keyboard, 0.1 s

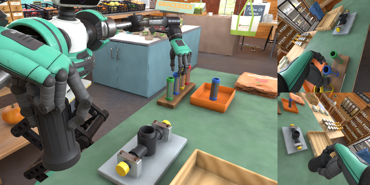R -124 168 272, 0 100 1, 100 0 5, 40, tips 14 19 124, 24 73 125, 6 73 125, -10 43 56, -22 42 51. L 171 306 898, 0 100 -1, -36 1 93, 53, tips 15 -13 124, 23 -80 125, 6 -80 125, -10 -41 66, -22 -39 60. Base. Camera 441, 0 42 91, 100 0 0

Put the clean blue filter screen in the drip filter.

R> x15 L> f7 x8 thumb 0 -1 0 index 0 1 0 middle 0 1 0
